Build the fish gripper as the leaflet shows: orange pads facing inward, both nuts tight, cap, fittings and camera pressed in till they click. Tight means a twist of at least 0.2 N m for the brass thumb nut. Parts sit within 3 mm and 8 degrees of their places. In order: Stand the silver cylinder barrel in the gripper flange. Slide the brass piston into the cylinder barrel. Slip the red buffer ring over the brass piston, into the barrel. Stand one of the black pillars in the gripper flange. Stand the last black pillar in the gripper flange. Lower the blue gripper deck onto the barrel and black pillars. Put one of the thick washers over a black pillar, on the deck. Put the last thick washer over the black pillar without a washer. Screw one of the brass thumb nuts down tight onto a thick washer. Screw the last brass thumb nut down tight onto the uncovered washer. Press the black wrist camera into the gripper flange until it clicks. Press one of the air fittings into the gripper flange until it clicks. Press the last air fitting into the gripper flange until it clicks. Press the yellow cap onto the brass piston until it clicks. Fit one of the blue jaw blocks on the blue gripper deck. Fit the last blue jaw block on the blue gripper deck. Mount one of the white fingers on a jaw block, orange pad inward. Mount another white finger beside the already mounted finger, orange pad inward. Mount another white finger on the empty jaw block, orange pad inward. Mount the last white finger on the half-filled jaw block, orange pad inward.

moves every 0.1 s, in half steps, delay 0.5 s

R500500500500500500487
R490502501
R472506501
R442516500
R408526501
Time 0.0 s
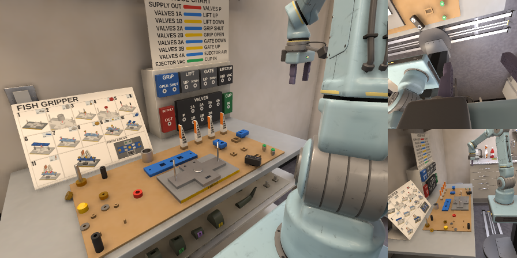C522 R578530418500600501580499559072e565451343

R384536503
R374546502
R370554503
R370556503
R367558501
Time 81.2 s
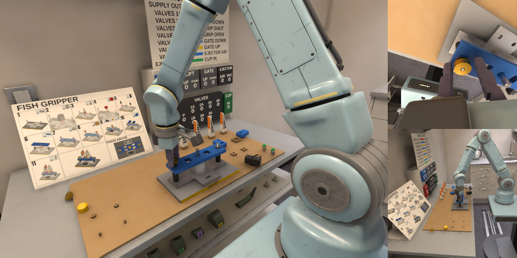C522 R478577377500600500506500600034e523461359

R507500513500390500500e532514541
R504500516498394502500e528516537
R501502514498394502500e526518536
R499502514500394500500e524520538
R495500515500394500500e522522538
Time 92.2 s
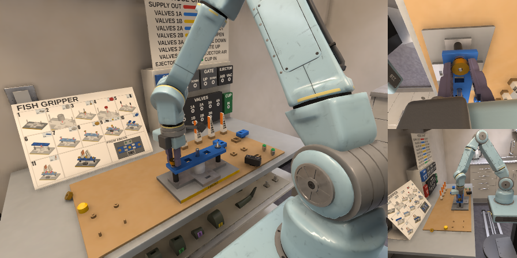C522 R481578378500600500445500584024e528463365

R489500507502618498500
R491500509502620498500
R493500511502618500500
R495500513502616500500
R497500512500616498500e480502484
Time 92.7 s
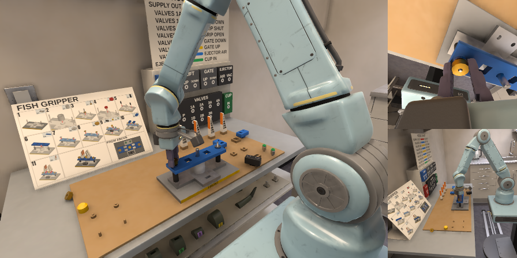C522 R477578378500600500550501586024e521462358

R501498512500618498500e480502484
R503498512502616498500e480502480
R505498512502618498500e478502476
R507498509502618500500
R509498507502616500500
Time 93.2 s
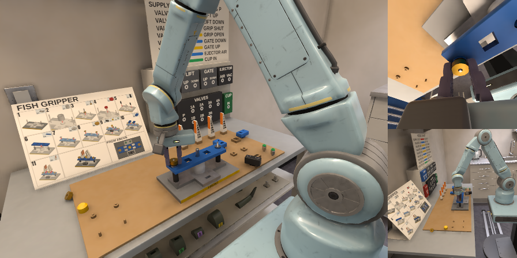C522 R476578381500600500600500491024e514462352

R511498505502616500500
R510498503502618500500
R510498501502616500500
R510498497502616500500
R508498497502608500500
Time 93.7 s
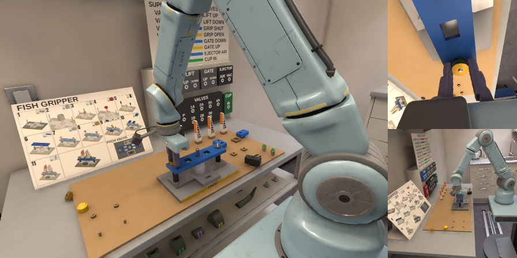C522 R478578383500600500536500407024e508463345

R506496495502594500500e483504474
R504496498502566500510
R500496500502532500500
hold
hold
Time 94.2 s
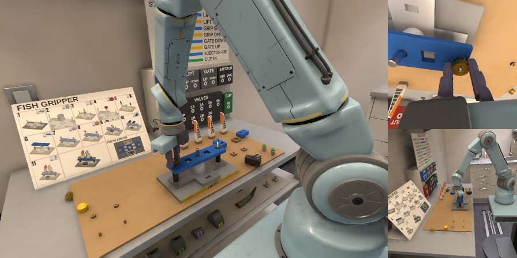C522 R481578383500600499433500426024e502464337

R500502502500484500500
R501502506500454500500
R499502510498422500500
R493500511498400500500
R489500507498388500500
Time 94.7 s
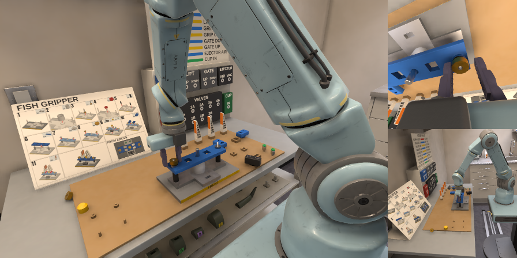C522 R481578382500600500414500450034e500464334

R486502503500384500500
R484500502500382500500
R484500498498382500500
R485500493498384500500
R487500491500384500500
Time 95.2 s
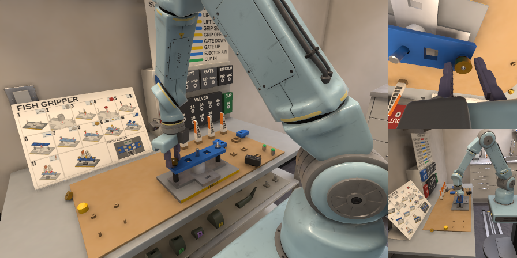C522 R480578384500600500471500404034e505463341

R489500487500384500500
R492502485498384500500
R496502484498384500500
R500500484500382500500
R502500484500384500500
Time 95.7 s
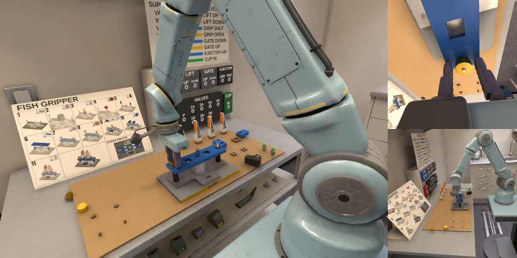C522 R476578383500600500574500433034e510462348

R507500485500384500500
R509500487498382500500
R513498489498382500500
R515500492500384500500
R516500496500384502500
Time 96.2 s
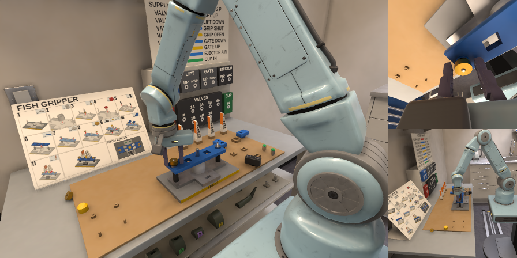C522 R475578379500600500593500537034e516462354

R516500500498384502500e535504533
R516500502498382500500e536506535
R515500507500384500500e531508533
R511500509500388502500
R511500511498390502500
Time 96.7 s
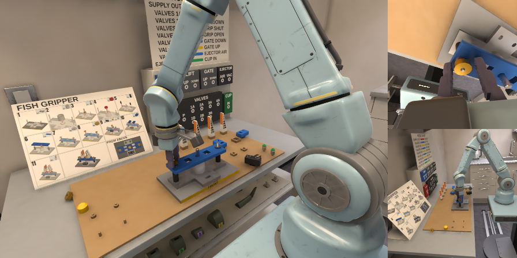C522 R478578377500600500507500600034e523462360

R509500513498390500500
R503500514500394500500
R499502514500394502500
R499502514498394502500
R497500514498394500500
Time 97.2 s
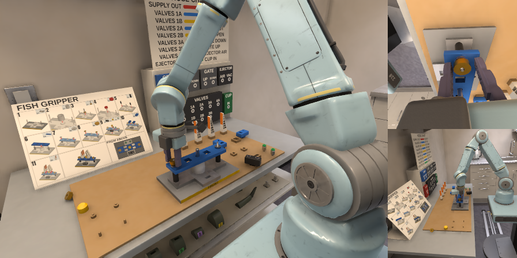C522 R482578379500600500414500551034e532464369

R493500513500394500500e536544563
R489502509500402500500e537550567
R488500505500416502500e520536544
R490500497500446500500
R496500498500478500500
